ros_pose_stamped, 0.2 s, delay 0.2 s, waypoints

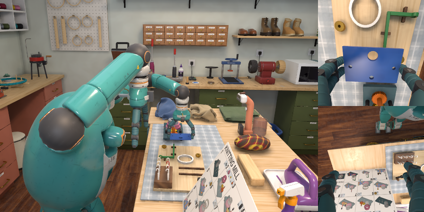R 307 -257 1218, 0 0 -100, 0 100 0, 126, tips 0 -75 146, 12 74 147, -12 74 147. L 440 262 981, 1 0 -100, -100 -4 -1, 105, tips 0 64 146, 12 -58 146, -12 -58 147. Base. Camera 435 -990 1540, -9 95 -30, 100 9 1
right_pose: {position: {x: 0.3069, y: -0.2571, z: 1.2183}, orientation: {x: 0.001, y: 1.000, z: 0.002, w: 0.002}}
right_gripper: {position: 0.1261}
right_thumb: {thumb_x: 0.0000, thumb_y: -0.0749, thumb_z: 0.1456}
right_index: {index_x: 0.0115, index_y: 0.0737, index_z: 0.1467}
right_middle: {middle_x: -0.0115, middle_y: 0.0737, middle_z: 0.1467}
left_pose: {position: {x: 0.4397, y: 0.2625, z: 0.9810}, orientation: {x: -0.720, y: 0.694, z: -0.004, w: 0.001}}
left_gripper: {position: 0.1050}
left_thumb: {thumb_x: 0.0000, thumb_y: 0.0637, thumb_z: 0.1459}
left_index: {index_x: 0.0115, index_y: -0.0584, index_z: 0.1464}
left_middle: {middle_x: -0.0115, middle_y: -0.0584, middle_z: 0.1468}
base: {forward: 0.0000, left: 0.0000, turn_left: 0.000}

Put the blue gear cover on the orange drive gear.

right_pose: {position: {x: 0.3068, y: -0.2561, z: 1.2185}, orientation: {x: 0.001, y: 1.000, z: 0.002, w: 0.002}}
left_pose: {position: {x: 0.4105, y: 0.3602, z: 1.0010}, orientation: {x: -0.716, y: 0.698, z: -0.003, w: 0.001}}
left_gripper: {position: 0.0901}
left_thumb: {thumb_x: 0.0000, thumb_y: 0.0497, thumb_z: 0.1469}
left_index: {index_x: 0.0115, index_y: -0.0462, index_z: 0.1474}
left_middle: {middle_x: -0.0115, middle_y: -0.0489, middle_z: 0.1478}
base: {forward: 0.0004, left: 0.0000, turn_left: 0.000}
